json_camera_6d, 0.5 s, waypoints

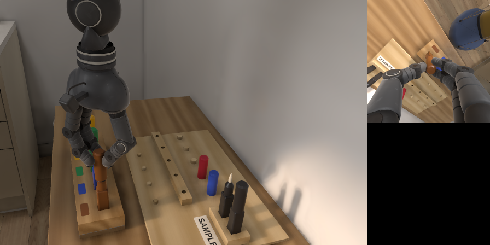R -154 62 595, -9 86 50, -91 -28 32, 10, tips 0 -16 175, 15 16 177, -15 18 177. Camera 517, 6 -88 -47
{"arm": {"position": [-0.154, 0.062, 0.595], "rotation": [-0.412, 0.420, -0.809, -0.907, -0.278, 0.317], "gripper": 0.010, "thumb": [0.000, -0.016, 0.175], "index": [0.015, 0.016, 0.177], "middle": [-0.015, 0.018, 0.177]}}

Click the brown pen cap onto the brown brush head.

{"arm": {"position": [-0.158, 0.096, 0.613], "rotation": [-0.412, 0.421, -0.808, -0.907, -0.276, 0.319], "gripper": 0.000, "thumb": [0.000, 0.002, 0.166], "index": [0.015, 0.002, 0.171], "middle": [-0.015, 0.002, 0.171]}}
